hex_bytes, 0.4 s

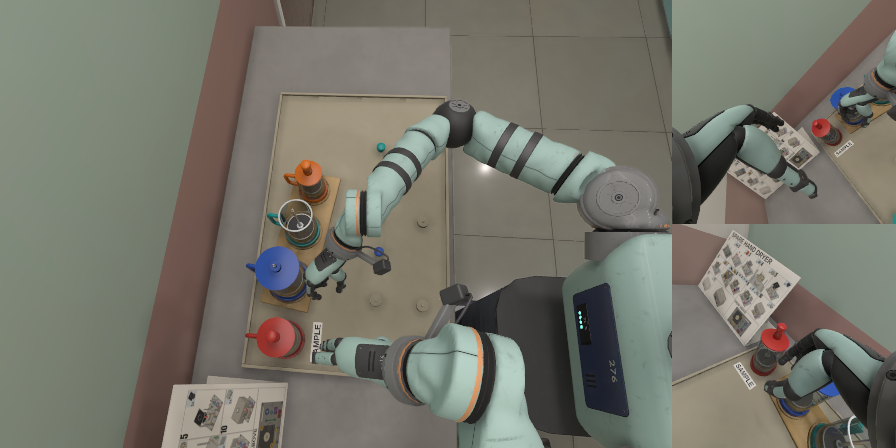R -66 759 117, 10 93 -34, -95 -2 -32, 17, tips 13 19 104, 13 60 106, 5 37 62. L -4 543 3, 0 100 0, 100 0 -7, 81, tips 13 10 103, 18 -89 104, 3 -90 105. Base. Camera 1854, -6 95 32, 100 7 0

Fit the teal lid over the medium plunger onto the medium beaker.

A784FAAC385684178BC507FE7F27FF800800800800800800800800800800800800000800800800800800800800800800800800800
